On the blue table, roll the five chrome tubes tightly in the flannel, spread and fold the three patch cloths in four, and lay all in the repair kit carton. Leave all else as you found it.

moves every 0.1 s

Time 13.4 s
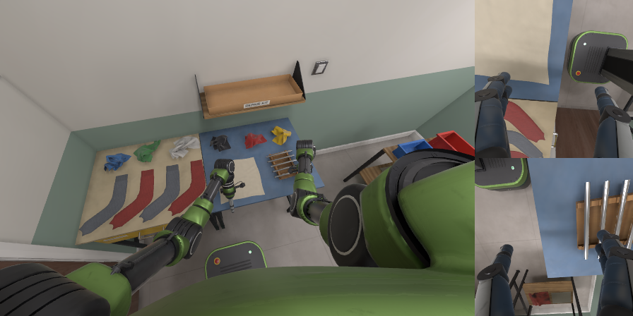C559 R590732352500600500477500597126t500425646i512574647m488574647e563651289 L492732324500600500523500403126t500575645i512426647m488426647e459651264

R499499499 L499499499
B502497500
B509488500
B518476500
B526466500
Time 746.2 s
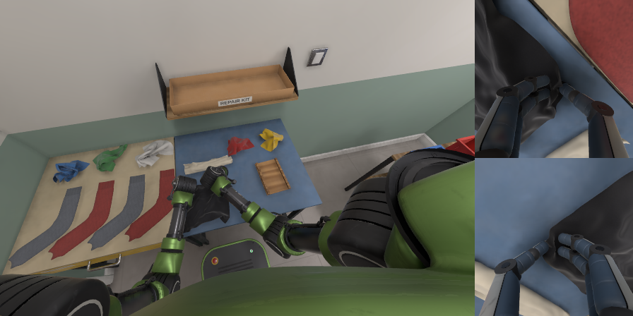C558 R475720342499600499460499408013t500484645i512515647m488512647e532656269 L430720329501600499425501567013t500517645i512485647m488488647e438658232

R499501495t500504501i500495500m500494500 L503501496t500496501i500505500m500506500
R499501495t500504500i500495500m500494500 L503501497t500496500i500505500m500506500
R499502495t500505500i500495500m500494500 L504502497t500495500i500505500m500506500
Rt500506500i500495500m500494500 L503502497t500495500i500505500m500506500
R500502497i500494500m500494500 Li500505500m500505500
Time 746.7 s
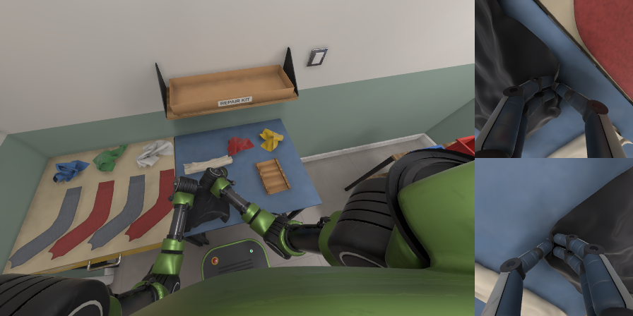C558 R474720341499600499460499408000t500490646i512508647m488505647e532656269 L431720329501600499425501567000t500511645i512492647m488496647e438658232

Rt500505500i500494500 Li500505500
R501502498t500501499i500494499m500496499 L501502498t500500499i500506499
Rt500507497i500495498m500493497 Lt500498499i500504499
Rt500518491i500487493m500485492 Lt500488495i500509496m500510495
Rt500527485i500480489m500478488 Lt500477488i500516491m500518490
Rt500530482i500479487m500476486 Lt500470483i500521487m500524486
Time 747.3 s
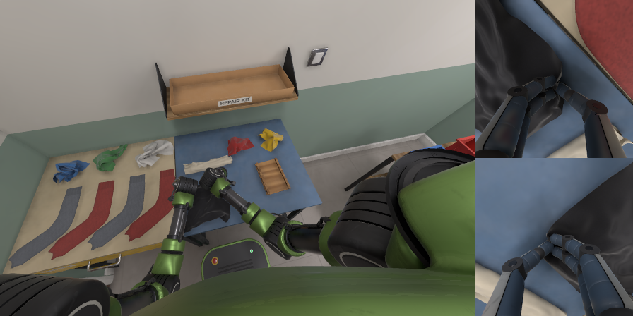C558 R474719341499600499460499408000t500491646i512503647m488503647e533656269 L432720329501600499425501567000t500511646i512496647m488497647e438658232

Ri500479488
Lt500472484i500520489
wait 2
R501500499 L500499499
R501497500 L500497500
R500493500 L500492501
R499488501 L501488503
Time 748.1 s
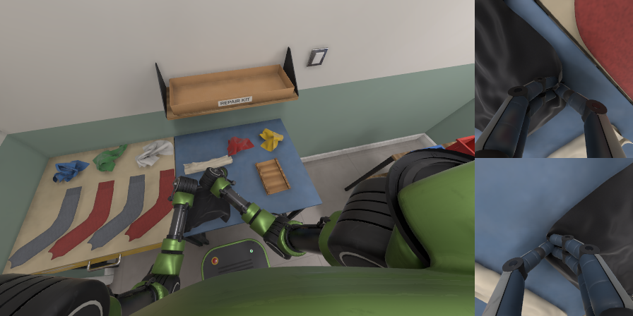C559 R477718340499600499461499408000t500492645i512503646m488503647e536656268 L434718328501600499425502566000t500509645i512498646m488498647e441658230

R499485501 L501485503
R499484502 L501484504
R499484502 L500484504
R499485502 L500485504
R499488502 L500488503
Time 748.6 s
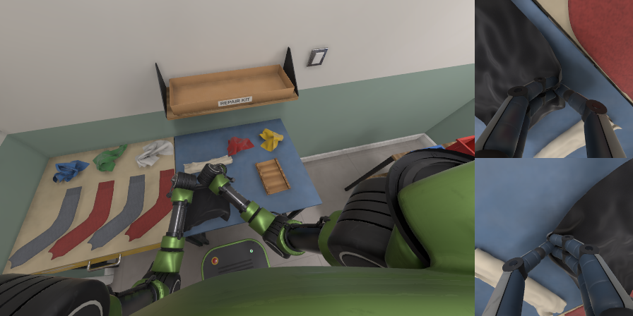C559 R476712341499600499461499408000t500492645i512503646m488503647e535656269 L434713329501600499425502566000t500509645i512498646m488498647e441658232

R500491501 L500491502
L500495500
hold
hold
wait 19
R500497502 L500497502501500500500
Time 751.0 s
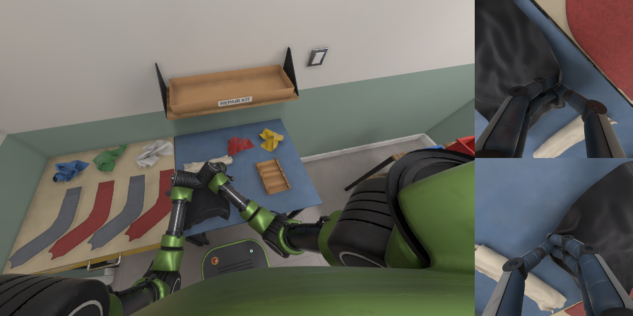C559 R476710342499600499461499408000t500492645i512503646m488503647e535656269 L434710330501600499425502566000t500509645i512498646m488498647e441658233

R499495504501499501500 L499495505502501499500
R498492509502499503500 L498492509503501499500
R497490512503498504500 L497490512504502498500
R497488515504498504500 L497488515505502498500
R497487516504498505500 L497486517506502498500
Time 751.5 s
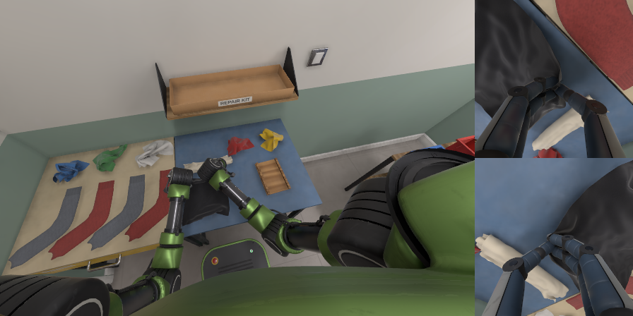C559 R475706347495600502463500407000t500492645i512503646m488503647e534656270 L433706335504600504426500568000t500509645i512498646m488498647e441658234

R497487516505498505500 L496486518507502498500
R496486516505498505500 L496486518507502498500
R496487517506498504500 L496487517507502499500
R496487518506499503500 L496487517507501500500
R496487518507500502500 L496487518507500501500
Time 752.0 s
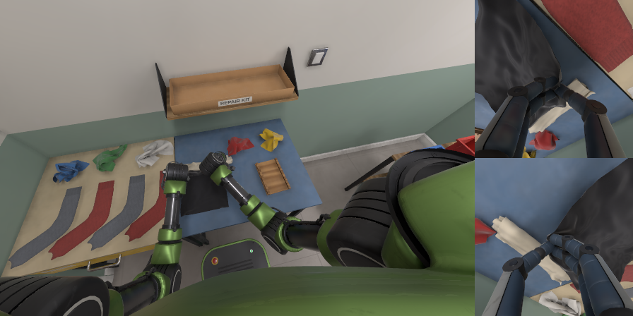C559 R473700355489599510465505407000t500492645i512503646m488503647e534655272 L431701343506599514428495569000t500509645i512498646m488498647e441657237

R497487516507501502500 L496486517507499502500
R498488511510501502500 L498487511509499502500
R500489504512501503500 L500489503512499503500
R502491493514501503500 L502492493514499503500
R504493484514502503500 L504493484515499503500
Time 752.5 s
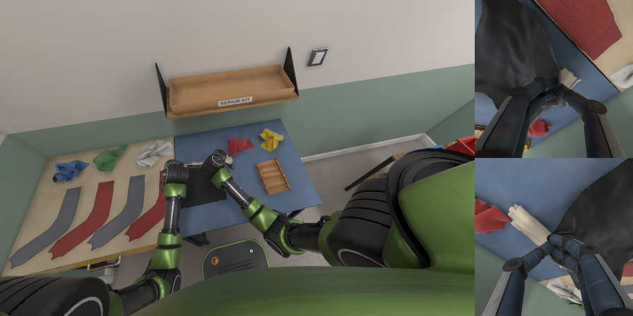C559 R472696357486595526463519409000t500492645i512503646m488503647e536656269 L431696346502596530427481566000t500509645i512498646m488498647e441658234

R505496479515502503500 L506496479515499503500
R505498477515501504500 L506498477515498504500
R505502477515501504500 L505503478515498504500
R506506478514501503500 L506506478514499503500
R505510480513501503500 L506509480513500503500
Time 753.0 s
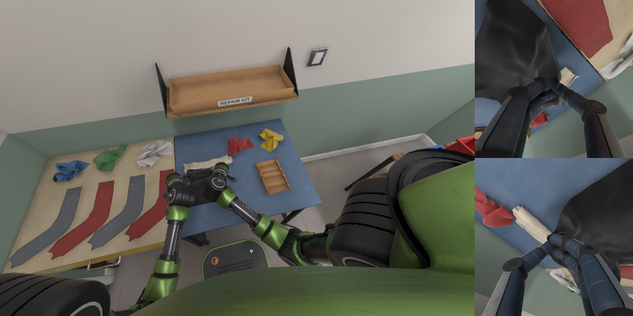C558 R472696350482587547459537417000t500492645i512503646m488503647e543658259 L430697339497587550428464559000t500509645i512498646m488498647e436657217

R505512482511501503500 L505511482511500502500
R504511486509501502500 L504511486509500502500
R502508490506500502500 L503508490507499501500
R501505494 L502504494
hold
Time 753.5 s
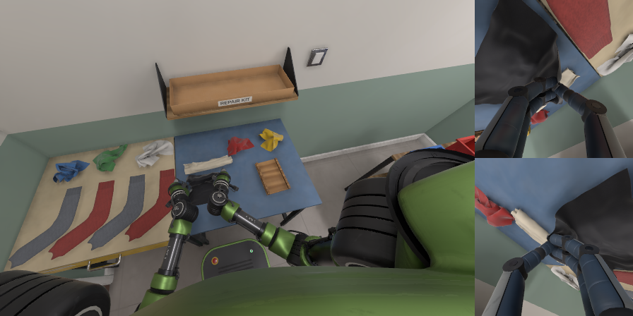C558 R473700345480581556457544421000t500492645i512503646m488503647e549658255 L431700335495581559428456554000t500509645i512498646m488498647e434654207

R501500499
L500500499
hold
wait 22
R500500499501500500500
R500501497 L500501497501501501500
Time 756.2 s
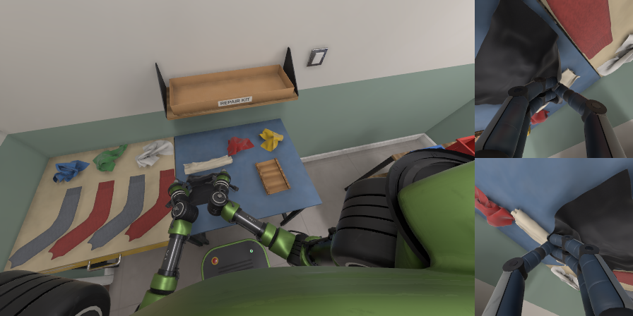C558 R473700345480581556457544421000t500492645i512503646m488503647e550658255 L431700334495581559428456554000t500509645i512498646m488498647e434654207

R501502494502500500500 L500502495
R501504490503500500500 L500505491503500502500
R501506486505499500500 L500506489504500502500
R501508484506499500500 L500509486505501502500
R501510484506499500500 L500510486505501502500
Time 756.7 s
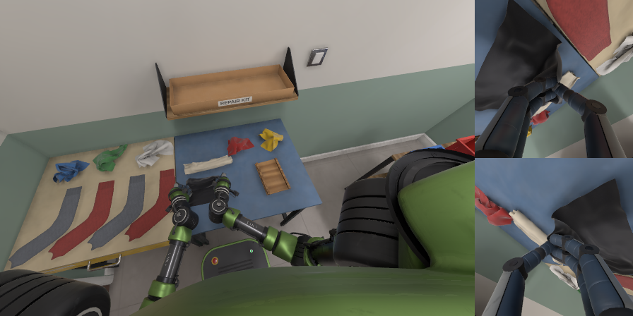C558 R473702341480578560458548423000t500492645i512503646m488503647e552658254 L431703331493578562430452552000t500509645i512498646m488498647e433653203

R501512484505499500500 L501511486505501502500
R500513485505499501500 L501512486505501502500
R500514486504500501500 L501513487505501502500
R500515487504500501500 L501515487504500501500
R501515488504500501500 L501516488504500501500
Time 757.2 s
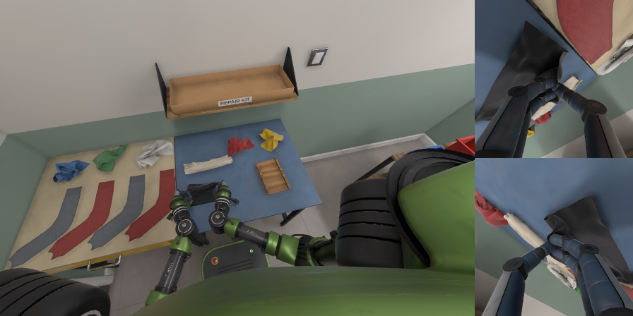C558 R473709335479572566458554427000t500492645i512503646m488503647e555658254 L431709325492573568432446549000t500509645i512498646m488498647e430651198

R501516489 L501516489503500501500
R501515490503500500500 L501516490503500501500
R501515491502500500500 L501514491
R501512493502500500500 L501512493502500500500
R500509495 L500509495
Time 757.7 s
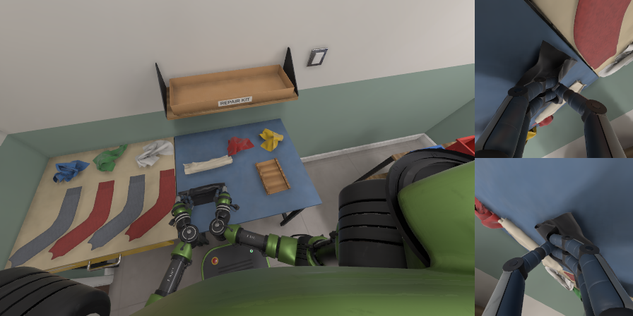C558 R473715331479570569458557429000t500493645i512502646m488503647e555658255 L431715321491570571432444547000t500509645i512498646m488498647e429650197

R500505497 L500505497
hold
hold
hold
hold
hold
L500500500
hold
hold
hold
L501500500
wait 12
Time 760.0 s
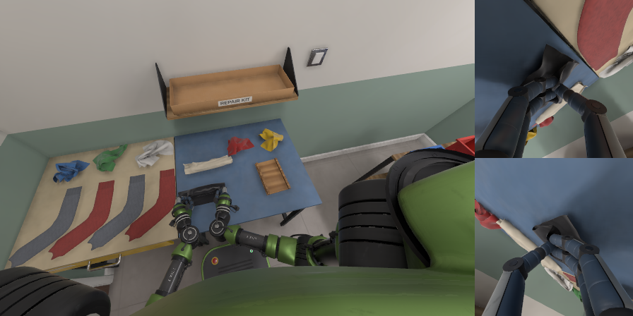C558 R473716330479570569458557429000t500493645i512502646m488503647e554658255 L431716321491570571432444547000t500509645i512498646m488498647e429651198

hold
hold
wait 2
R500499501501501501500 L500498501501499501500
R500498502 L499497502
R499496505 L499496505
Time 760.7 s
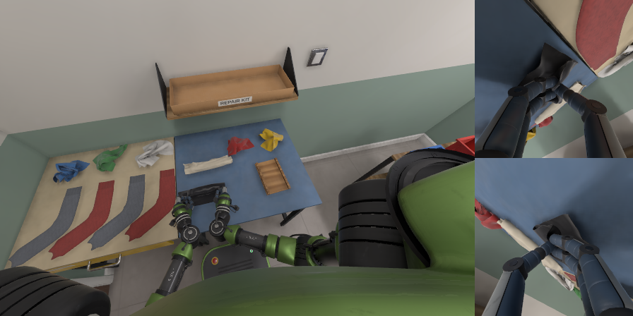C558 R473716331479569569457557430000t500493645i512502646m488503647e554658255 L431716321490569572432443546000t500509645i512498646m488498647e428651198

R498495506501500500500 L498495506502500500500
R498495508502500500500 L498495508
R498496509503500500500 L498495509502500500500
R498497510 L498497511502500501500
R497499511 L497499511
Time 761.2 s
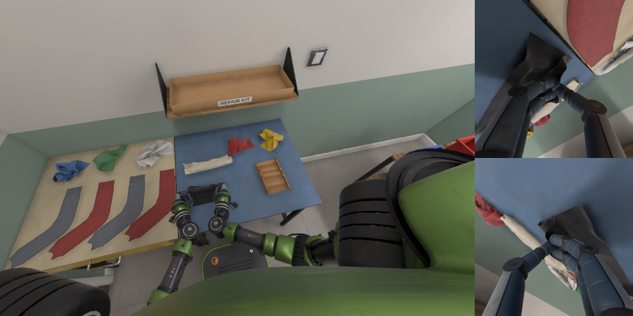C558 R472714335479567571457559432000t500493645i512502646m488503647e552658255 L430714326490567573432441544000t500509645i512498646m488498647e430652200

R497501510 L498502510
R498503509 L498503508
R499504506 L499504506
R500503504 L499503504
R500502502 L500502502
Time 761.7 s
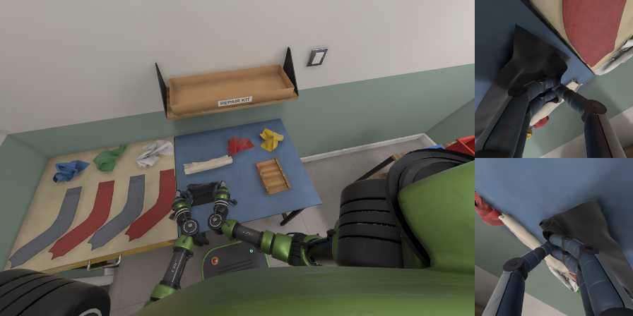C558 R471715338479567571457559432000t500493645i512502646m488503647e550658256 L429716329490567574432441544000t500509645i512498646m488498647e432653203

hold
hold
hold
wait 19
R500497501t500527483 L500497501
R500494503 L499494503
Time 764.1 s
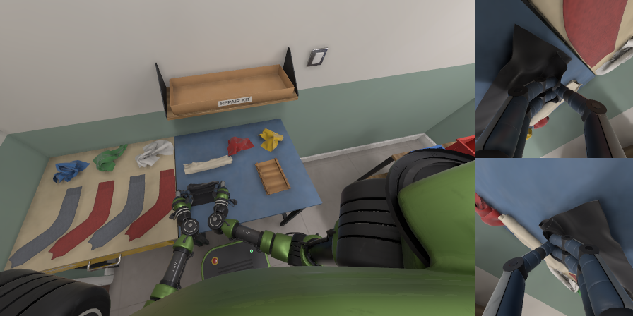C558 R471716339479567571457559432000t500493645i512502646m488503647e550658256 L429716329490567574432441544000t500509645i512498646m488498647e432653203

R499490506499500500500 L499490506499500499500
R498487508498500500500 L498487508498500499500
R497485511498500500500 L498484511498500499500
R497484512497499500500 L497483513497500500500
R497484514 L497483515497501500500
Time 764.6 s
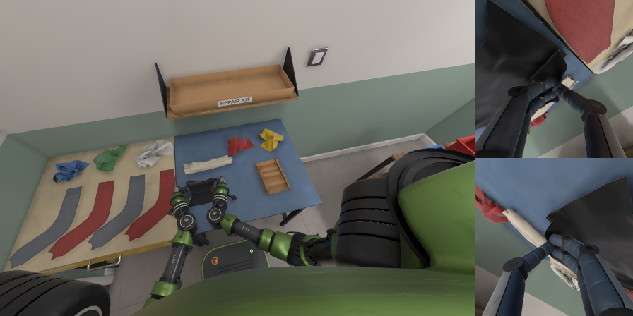C558 R470710343479569569457557430000t500493645i512502646m488503647e549658256 L428710333490569572432443546000t500509645i512498646m488498647e434653204

R497484515497500499500 L497485515497501500500
R497486516497500499500 L497486516497500499500
R496487517497500499500 L497487517497500499500
R497489518497500499500 L496488518497500499500
R496490519497500499500 L496491518497501499500
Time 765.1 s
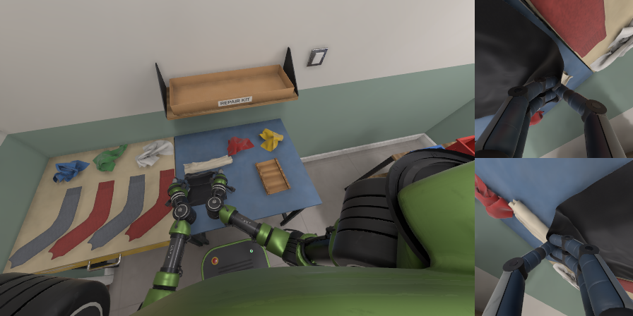C558 R468705350479573566458554427000t500493645i512502646m488503647e546658257 L426705340492573568431446549000t500509645i512498646m488498647e436655210

R496491519496500499500 L496491519497501499500
R496493518 L496493518497500499500
R497499513 L497499513498500500500
R499506507 L498506507
R500509502501500501500 L500509502501500501500
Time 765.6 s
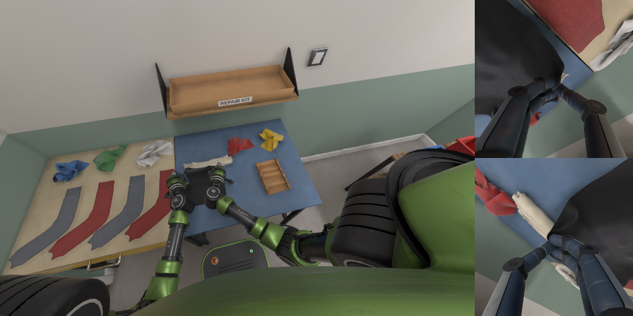C559 R469703356480575563459552425000t500493645i512502646m488503647e545657260 L427703346492575565431449551000t500509645i512498646m488498647e440656215

R500508500 L500508500
R500505499 L501506499
R500502499501500500500 L501502499501500500500
hold
hold
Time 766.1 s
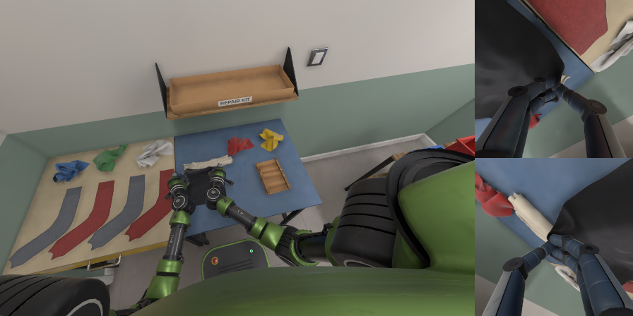C558 R467706357480574564459553426000t500493645i512502646m488503647e541658260 L425706348492574567431447550000t500509645i512498646m488498647e437657217

hold
hold
hold
R501500499
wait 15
R501500497501500500500 L501500497501500500500
R502500494502500500500 L502501494
R503502489503500501500 L503502490503500501500
R504503486504500501500 L503503486504500501500
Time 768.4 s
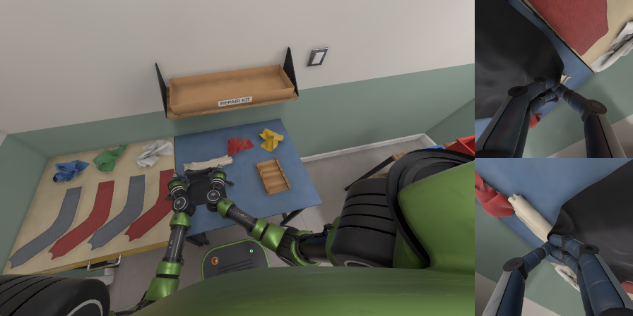C559 R470706355479573565459554426000t500493645i512502646m488503647e545657259 L428706345492574567431447549000t500509645i512498646m488498647e440656214

R504505483504500501500 L504505483505499501500
R504506482505500501500 L504506482505499501500
R504507482505501501500 L505507482505500501500
R505508482505501501500 L505507483505500501500
R505509483505501501500 L504509482505500501500
